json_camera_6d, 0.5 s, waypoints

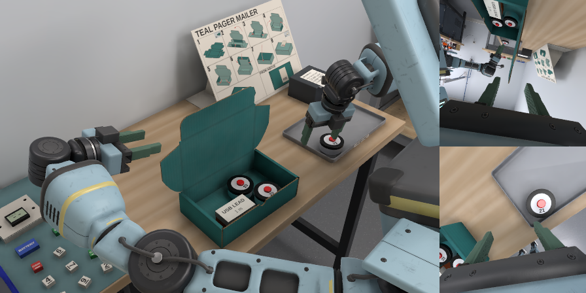R 273 -26 1215, -11 65 75, 94 -17 29, 83. L -153 -10 933, 73 -18 65, -65 -46 61, 50. Base. Camera 824, 1 -79 -62
{"right": {"position": [0.273, -0.026, 1.215], "rotation": [-0.317, -0.743, 0.589, 0.942, -0.173, 0.289], "gripper": 0.083}, "left": {"position": [-0.153, -0.010, 0.933], "rotation": [-0.185, 0.871, 0.455, -0.652, -0.455, 0.606], "gripper": 0.050}, "base": [0.000, 0.000, 0.000]}

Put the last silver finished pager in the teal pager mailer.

{"right": {"position": [0.331, -0.047, 1.278], "rotation": [-0.617, -0.674, 0.406, 0.766, -0.397, 0.506], "gripper": 0.083}, "left": {"position": [-0.152, -0.010, 0.933], "rotation": [-0.186, 0.871, 0.455, -0.652, -0.456, 0.606], "gripper": 0.050}, "base": [0.000, 0.000, 0.000]}
